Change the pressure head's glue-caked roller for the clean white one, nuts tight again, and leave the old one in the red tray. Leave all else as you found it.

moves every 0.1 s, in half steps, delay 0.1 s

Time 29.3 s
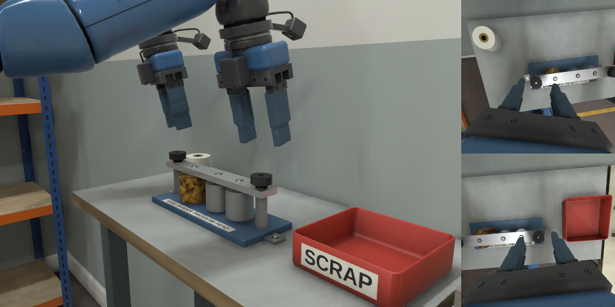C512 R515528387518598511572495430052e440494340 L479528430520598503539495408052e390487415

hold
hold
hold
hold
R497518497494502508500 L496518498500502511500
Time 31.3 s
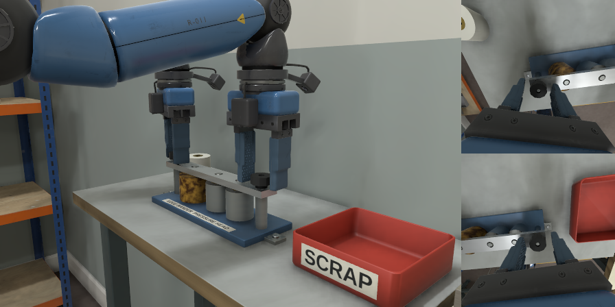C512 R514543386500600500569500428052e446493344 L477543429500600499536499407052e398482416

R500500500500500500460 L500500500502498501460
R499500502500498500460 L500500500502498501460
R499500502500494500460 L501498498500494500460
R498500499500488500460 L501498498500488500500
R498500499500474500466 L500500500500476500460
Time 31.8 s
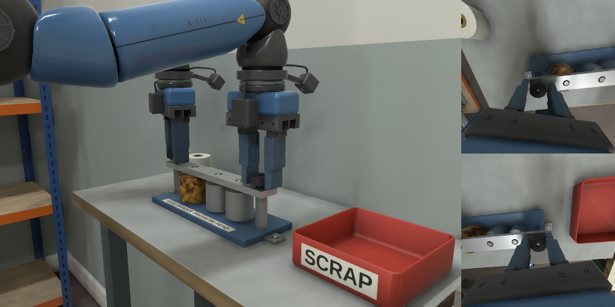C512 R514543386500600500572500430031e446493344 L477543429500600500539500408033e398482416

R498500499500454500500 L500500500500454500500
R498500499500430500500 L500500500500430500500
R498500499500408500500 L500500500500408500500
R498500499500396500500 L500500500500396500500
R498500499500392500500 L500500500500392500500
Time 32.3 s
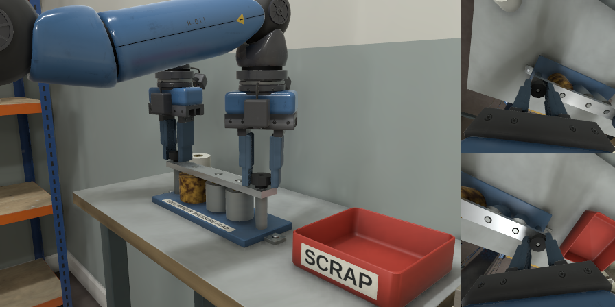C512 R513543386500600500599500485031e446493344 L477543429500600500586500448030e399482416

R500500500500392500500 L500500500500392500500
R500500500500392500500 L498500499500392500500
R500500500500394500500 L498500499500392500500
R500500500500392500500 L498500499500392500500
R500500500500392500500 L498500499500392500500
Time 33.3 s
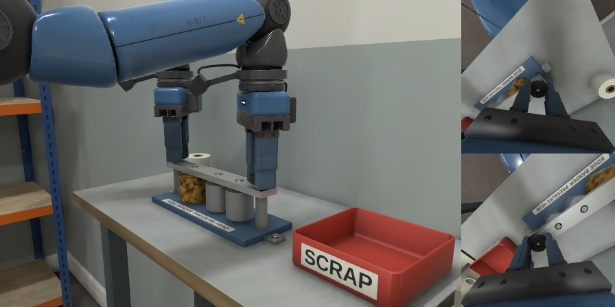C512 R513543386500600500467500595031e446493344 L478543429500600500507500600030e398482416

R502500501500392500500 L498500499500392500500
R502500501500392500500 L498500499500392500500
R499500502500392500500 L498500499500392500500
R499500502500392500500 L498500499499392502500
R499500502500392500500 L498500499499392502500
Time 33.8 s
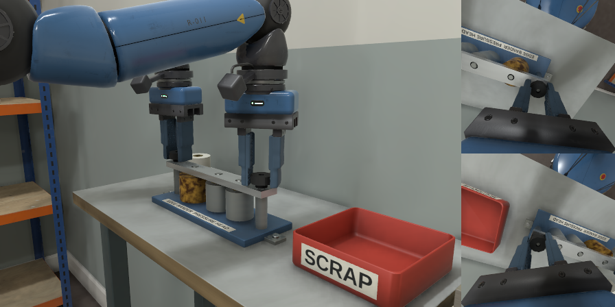C512 R513543386500600500402500521031e446493344 L478543429500600500418500557030e398482416

R499500502500392500500 L498500499500392500500
R499500502500392500500 L498500499500392500500
R499500502500392500500 L498500499499392502500
R499500502500392500500 L498500499499392502500
R499500502500392500500 L498500499500392500500
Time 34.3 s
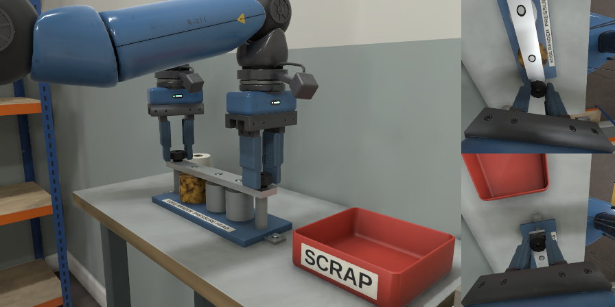C512 R514543386500600500431500427031e446493344 L477543429500600500409500459030e398482416

R499500502500392500500 L498500499500392500500
R497500501500390500500 L498500499500392500500
R497500501500404500500 L498500499500406500500
R497500501500426500500 L498500499498426499500
R497500501500452500500 L500500500498452499500
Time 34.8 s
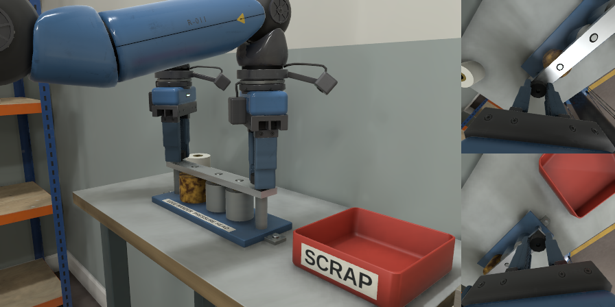C512 R514543386500600500526500403031e446493344 L477543429500600500486500401030e398482416

R498500499500480500500 L500500500500480500500
hold
hold
R498500499500504500511 L500500500500504500512
R500500500500508500500 L500500500500508500500
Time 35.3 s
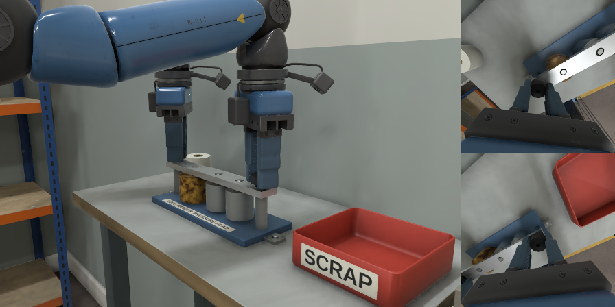C512 R514543386500600500534500406031e446493344 L477543429500600500495500400030e398482416

R500500500500520500500 L500500500500520500500
R500500500500538500500 L500500500500538500500
R500498500500566500500 L500498500500566500500
R500498500500590500500 L500498500500590500500
R500500500500600500500 L500500500500600500500
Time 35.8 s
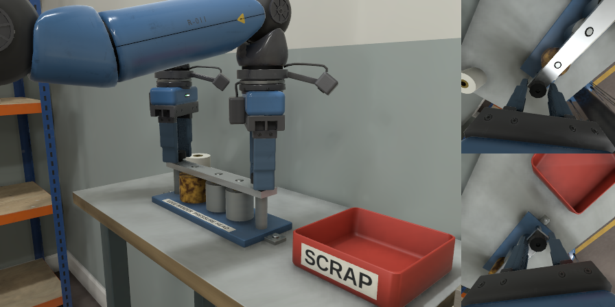C512 R514543386500600500495500400042e446493344 L477543429500600500456500410042e398482416

R498500499500602500500 L500500500500602500500
R500498500500604500500 L500498500500602500500
R500498500500604500500 L500498500500602500500
R500500500500604500500 L500500500500604500500
R498500499500602500500 L500500500500604500500
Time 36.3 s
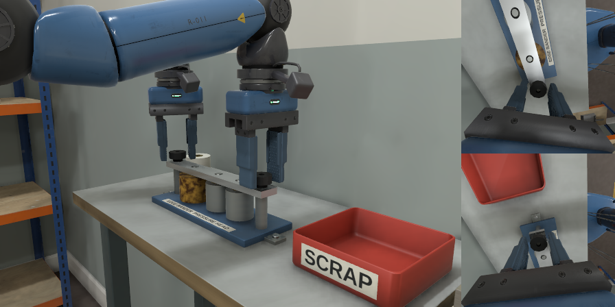C512 R514543386500600500414500449042e446493344 L478543429500600500401500486042e398482416

R498500499500602500500 L498500499500602500500
R500500500500602500500 L498500499500602500500
R500500500500602500500 L500500500500602500500
R500498500500604500500 L500500500500602500500
R500500500500604500500 L500498500500604500500
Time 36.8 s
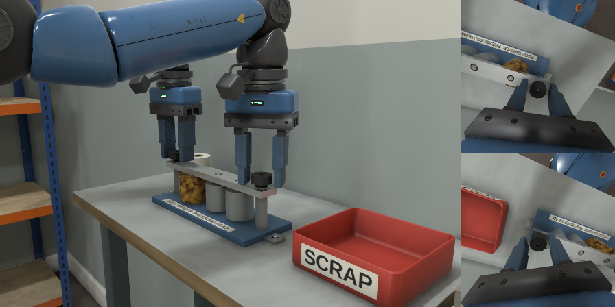C512 R514543386500600500410500543042e446493344 L477543429501600500433501574042e398482416

R500500500500602500500 L500498500502604501500
R500500500500602500500 L500500500502602501500
R500498500500602500500 L501500498500602500500
R500498500500604500500 L500498500500604500500
R500500500500604500500 L500498500500604500500
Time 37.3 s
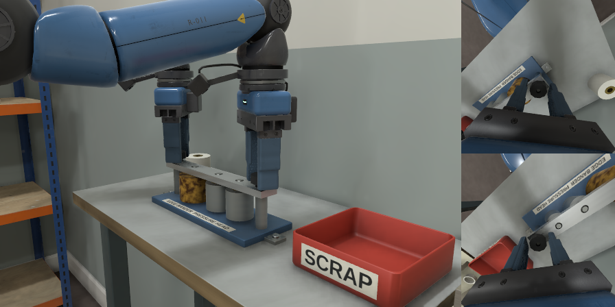C512 R514543386500600500495500600042e446493344 L478543429500600500534500594042e398482416

R500500500500602500500 L498500499500602500500
R500500500501602498500 L500500500500602500500
R498498499501602498500 L500500500500602500500
R498500499500604500500 L500500500500602500500
R500500500500604500500 L498500499500604500500
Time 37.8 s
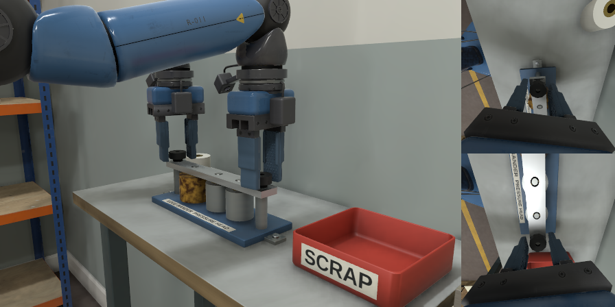C512 R514543386500600500580500559042e446493344 L478543429500600500597500524042e399482416

R500500500500602500500 L500498500500604500500
R500498500500602500500 L500498500500602500500
R500498500500602500500 L500500500500602500500
R500500500501602498500 L500500500500602500500
R498500499501600498500 L500500500500600500500
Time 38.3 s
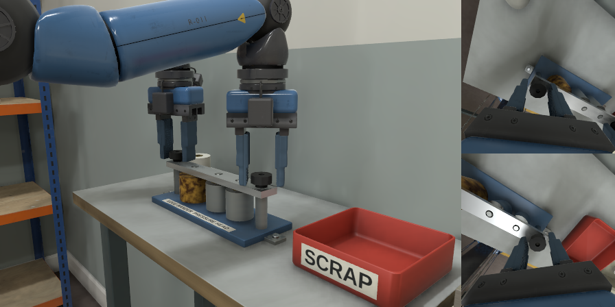C512 R514543386500600500597500476042e446493344 L478543429500600500580500440042e399482416

R498500499500582500500 L500500500500582500500
R500500500500558500500 L498500499501558498500
R500500500500532500500 L500498500501530498500
L500498500500510500500
hold
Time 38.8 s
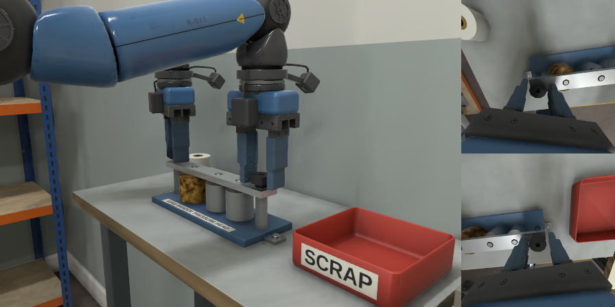C512 R514543386500600500569500428042e446493344 L478543429500600500536500407042e398482416

hold
R500498500500498500460 L500500500500498500460
R500498500500496500460 L497502501500496500460
R500498500500492500460 L497500501500492500460
R500500500500484500464 L500500500500484500500
R500500500500464500500 L501500498500464500462
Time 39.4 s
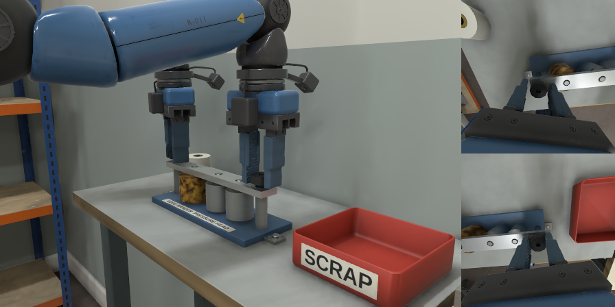C512 R513543386500600500571500430031e446493344 L477543429500600500539500408039e398482416

R500500500500442500500 L500500500500442500500
R500500500500418500500 L500500500500418500500
R500500500500402500500 L500500500500402500500
R500500500500394500500 L499500502500394500500
R500500500500392500500 L499500502500392500500
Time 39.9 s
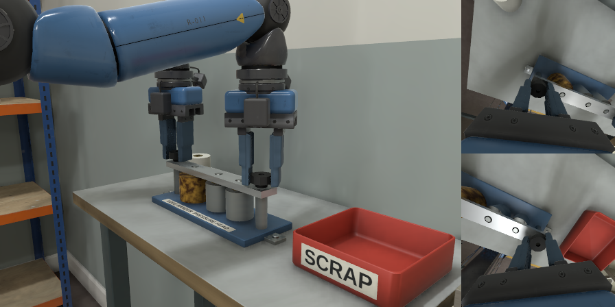C512 R513543386500600500600500495031e446493344 L477543429500600500590500457030e398482416

R500500500500392500500 L499500502500392500500
R501500498500392500500 L499500502500392500500
R503500499500392500500 L499500502500392500500
R503500499500392500500 L499500502500392500500
R502500501500392500500 L499500502500392500500
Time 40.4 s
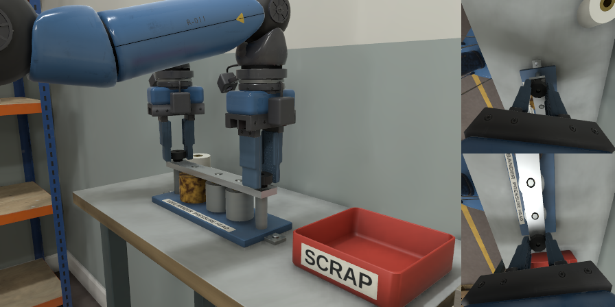C512 R513543386500600500564500577031e446493344 L478543429500600500589500546030e399482416

R502500501500392500500 L497500501500392500500
R502500501500392500500 L497500501500392500500
R502500501500392500500 L497500501500392500500
R502500501498392499500 L497500501500392500500
R502500501498392499500 L497500501500392500500
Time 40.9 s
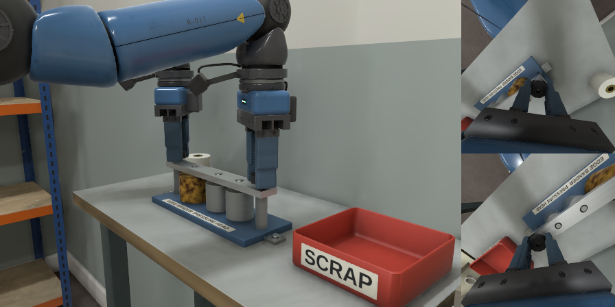C512 R513543386500600500458500591031e446493344 L478543429500600500496500600030e399482416

R502498501500392500500 L498500499500392500500
R502498501500392500500 L498500499500392500500
R502498501500392500500 L498500499500392500500
R502498501500392500500 L498500499500392500500
R502498501500392500500 L498500499500392500500
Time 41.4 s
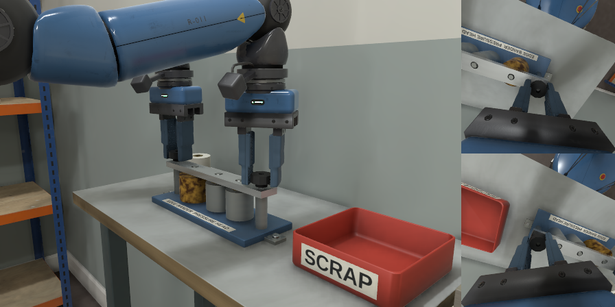C512 R513543386500600500402500521031e446493344 L478543429500600500418501557030e398482416

R502498501500392500500 L498500499499392502500
R502498501501392498500 L498500499499392502500
R502498501501392498500 L498500499500392500500
R502498501500392500500 L498500499500392500500
R500498500500392500500 L498500499499392502500
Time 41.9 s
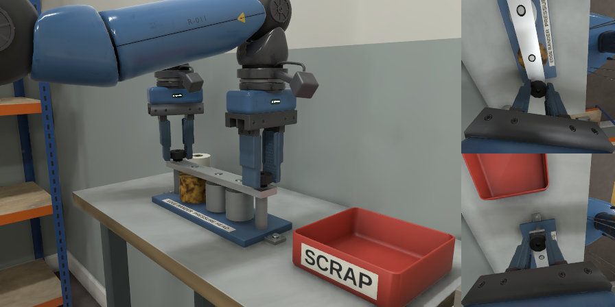C512 R513543386500600500432500427031e446493344 L477543429501600500409501459030e398482416

R500498500500392500500 L500500500499392502500
R500498500500396500500 L500498500500396500500
R500498500500414500500 L500500500500414500500
R500498500500438500500 L500500500500438500500
R500498500500468500500 L500500500500468500500
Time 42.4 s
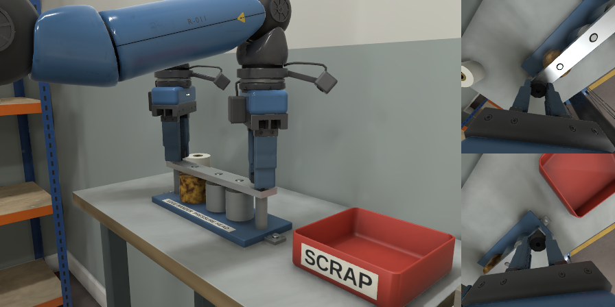C512 R513543386500600500520500402031e446493344 L477543429500600500480500402030e398482416

R500500500500490500500 L500500500500490500500
L500500500500498500500
hold
R500500500500500500511 L500500500500500500512
R500500500500504500500 L500500500500504500500
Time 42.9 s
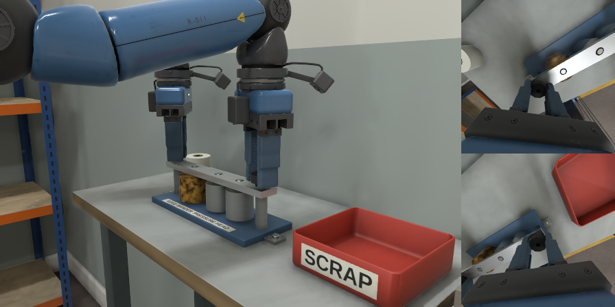C512 R513542386500600500534500406031e446493344 L477543429500600500495500400030e398482416

R500500500500508500500 L500500500500508500500
R500500500500520500500 L500500500500520500500
R500498500500538500500 L500500500500536500500
R500498500500564500500 L500498500500564500500
R500500500500590500500 L500498500500590500500
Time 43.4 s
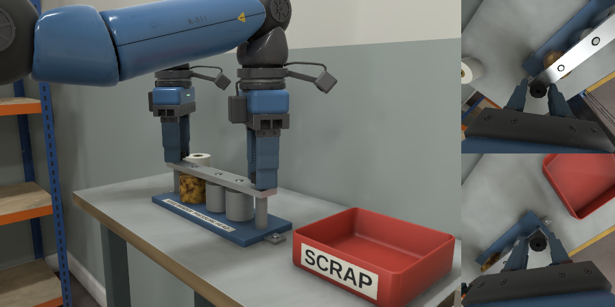C512 R514542386500600500512500401042e446493344 L477543429500600500473500404042e398482416

R500500500500600500500 L500498500500602500500
R500500500500602500500 L500500500500604500500
R500500500500604500500 L500500500500602500500
R500500500500604500500 L500500500500602500500
R498498499500602500500 L500500500500604500500
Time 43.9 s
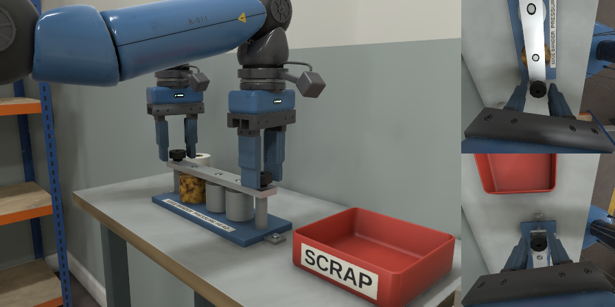C512 R514543386500600500426500433042e446493344 L477543429500600500406500467042e398482416

R498498499500602500500 L498500499500604500500
R500500500500602500500 L498498499500602500500
R500500500500604500500 L500498500500602500500
R500500500500604500500 L500500500500602500500
R500500500500602500500 L500500500500604500500
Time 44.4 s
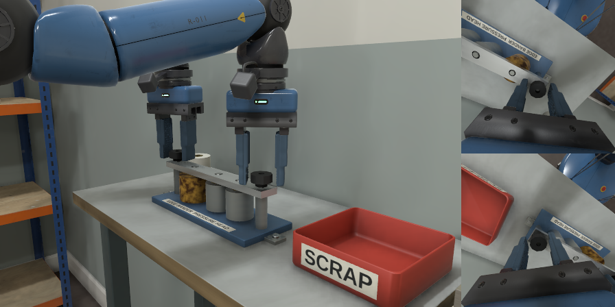C512 R514542386500600500406500534042e446493344 L477543429501600500426501567042e398482416

R500500500500602500500 L500500500500604500500
R498498499500602500500 L500500500502602501500
R498498499500604500500 L500498500502602501500
R500500500500604500500 L500498500500602500500
R500500500500602500500 L500500500500602500500
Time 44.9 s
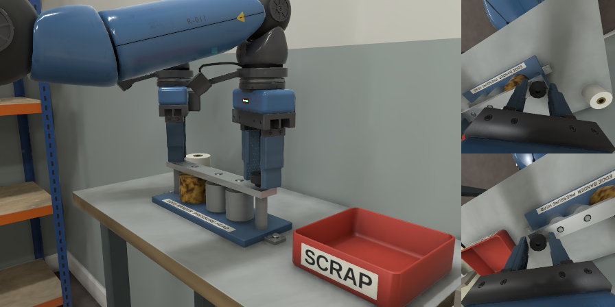C512 R514542386500600500476500597042e446493344 L477542429500600500515500599042e398482416

R500500500500602500500 L498500499500604500500
R500500500500604500500 L498500499500604500500
R500498500500602500500 L500500500500602500500
R500498500500602500500 L500500500500602500500
R500500500500604500500 L500498500500604500500
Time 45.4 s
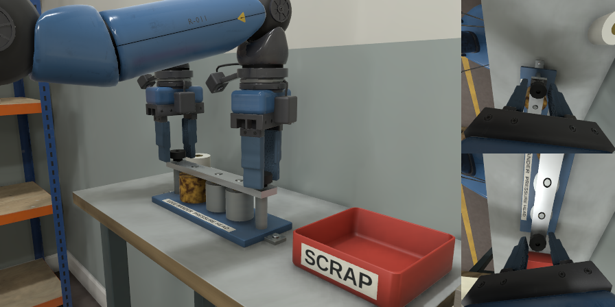C512 R514542386500600500559500580042e446493344 L477543429500600500586500551042e398482416

R500500500500604500500 L500498500500604500500
R500498500501602498500 L500498500500602500500
R498498499501602498500 L500500500500602500500
R498500499500602500500 L500500500500602500500
R500500500500602500500 L500500500500602500500
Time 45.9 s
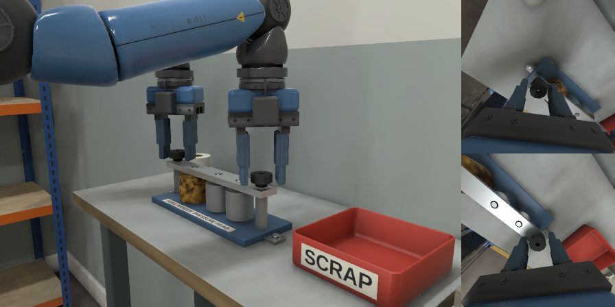C512 R514542386500600500600500495042e446493344 L477543429500600500590500457042e399482416

R500500500500600500500 L500498500500600500500
R500500500500582500500 L501498498500582500500
R500500500500558500500 L499500497500558500500
R500498500500530500500 L498500499500530500500
R498498499500510500500 L499500502500510500500
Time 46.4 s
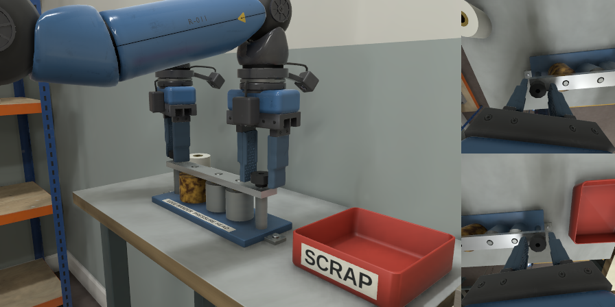C512 R514543386500600500571500429042e446493344 L477543429499600500538500407042e399482416

hold
R500500500
R500500500500498500460 L500498500501498498460
R500500500500498500460 L501498498501498498460
R500500500500498500460 L499500497500498500460
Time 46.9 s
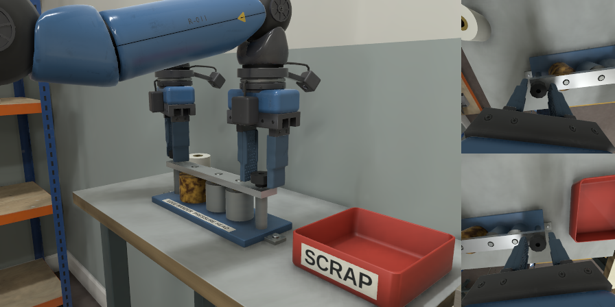C512 R514542386500600500570500428042e446493344 L477542429500600500537500407042e398482416

R500500500500492500500 L498500499500492500500
R501500498500482500468 L498500499498484499469
R501500498500464500500 L498500499500464500500
R501500498500444500500 L498500499499442502500
R501500498500420500500 L498500499499418502500
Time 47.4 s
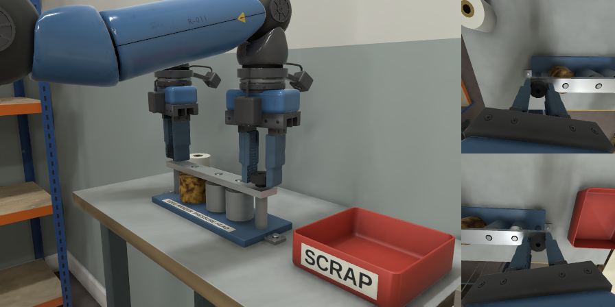C512 R514542386500600500586500450031e446493344 L477542429500600500560500420031e398482416

R501500498500400500500 L498500499500400500500
R501500498500392500500 L498500499500394500500
R501500498500392500500 L498500499500394500500
R501500498500392500500 L498500499500392500500
R501500498500390500500 L498500499500392500500
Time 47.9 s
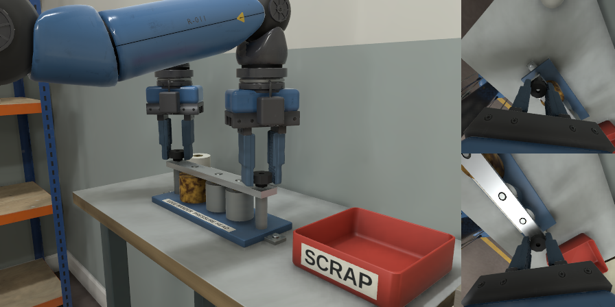C512 R513542386500600500590500544031e446493344 L477542429500600500600500507031e399482416

R503500499500390500500 L498500499500392500500
R503500499500392500500 L498500499500392500500
R503500499500392500500 L498500499500392500500
R503500499500390500500 L498500499500392500500
R503500499500390500500 L498500499500392500500
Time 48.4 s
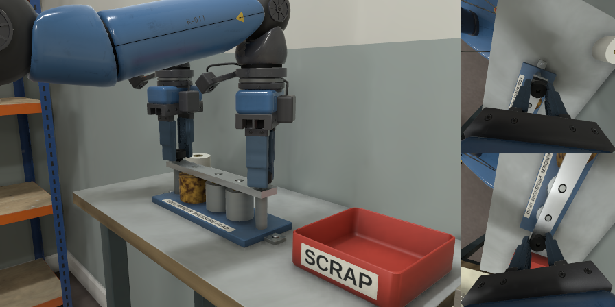C512 R513542386500600500518500598031e446493344 L478542429500600500555500584031e399482416

R503500499500392500500 L498500499500392500500
R503500499500392500500 L498500499500392500500
R503500499500392500500 L498500499500392500500
R502500501500390500500 L498500499500392500500
R502500501500390500500 L498500499500392500500
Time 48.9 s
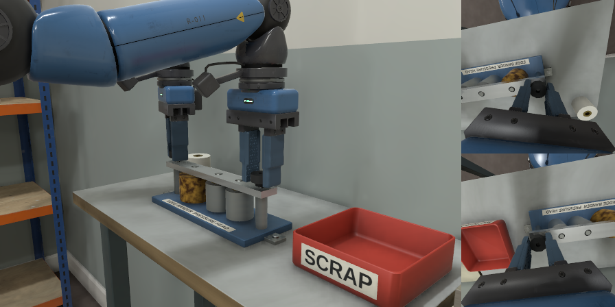C512 R513542386500600500426500567031e446493344 L478542429500600500457500590031e399482416

R502500501500392500500 L498500499500392500500
R502500501500392500500 L498500499500392500500
R502500501500390500500 L498500499500392500500
R502500501500390500500 L498500499500392500500
R502500501500392500500 L498500499500392500500
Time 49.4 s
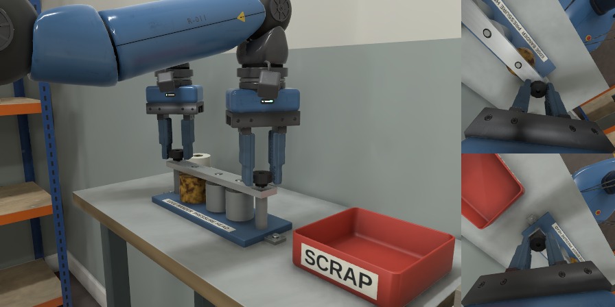C512 R513542386500600500404500470031e446493344 L477542429501600500400501510031e398482416

R502500501500392500500 L498500499499392502500
R500500500500390500500 L498500499499392502500
R500500500500390500500 L498500499500392500500
R500500500500392500500 L498500499499392502500
R500500500500396500500 L498500499499396502500
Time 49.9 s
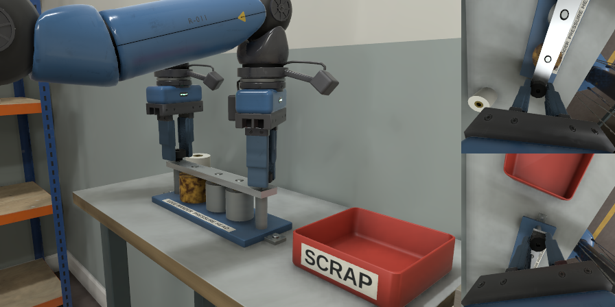C512 R514542386500600500476500403031e446493344 L477542429501600500440500420031e398483416

R500500500500414500500 L498500499500414500500
R500500500500438500500 L498500499499438502500
R500500500500468500500 L498500499499466502500
hold
hold
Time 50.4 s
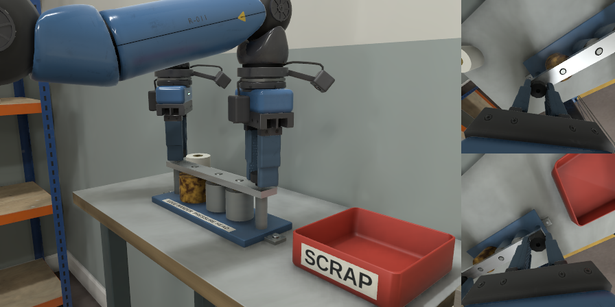C512 R514542386500600500534500406031e446493344 L477542429500600500496500400031e398482416

R500500500500502500511 L500500500500504500512
R500500500500508500500 L500500500500510500500
R500500500500520500500 L500500500500522500500
R500500500500538500500 L498500499500536500500
R500500500500566500500 L498500499500564500500
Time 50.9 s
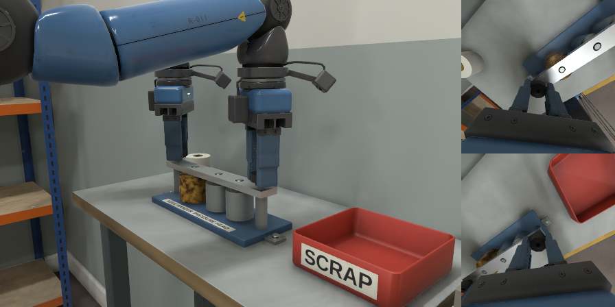C512 R514542386500600500523500403033e446493344 L477542429500600500484500401039e398482416

R500500500500590500500 L500498500500590500500
R500500500500600500500 L502498501500602500500
R500500500500602500500 L500498500500604500500
R498498499500602500500 L500500500500602500500
R498498499500604500500 L500500500500602500500
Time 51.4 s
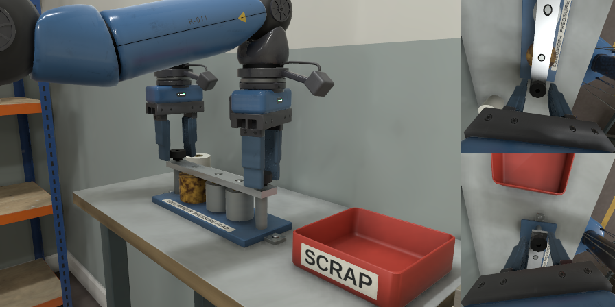C512 R514542386500600500440500420042e446493344 L477542429500600500414500449043e398482416

R500500500500604500500 L500500500500604500500
R500500500500602500500 L500500500500604500500
R500500500500602500500 L500500500500602500500
R500500500500602500500 L500498500500602500500
R500500500500604500500 L500498500500602500500
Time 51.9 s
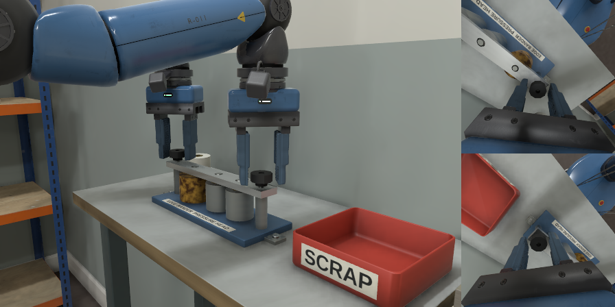C512 R514542386500600500400500505042e446493344 L477542429500600500410500543043e398482416

R500498500500604500500 L500500500500602500500
R498498499500602500500 L498500499500604500500
R500500500500602500500 L498498499500604500500
R500500500500604500500 L500500500500604500500
R500500500500604500500 L500500500500602500500
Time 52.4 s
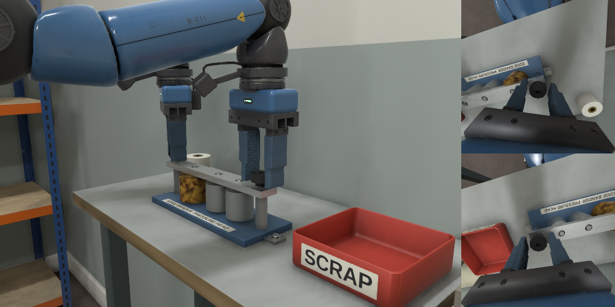C512 R514542386500600500449500586042e446493344 L477542429500600500486500599043e398482416

R500500500500602500500 L500500500500602500500
R500500500500602500500 L500498500500602500500
R498498499500604500500 L500498500500604500500
R498498499500602500500 L500500500501604498500
R500500500500602500500 L498500499501602498500
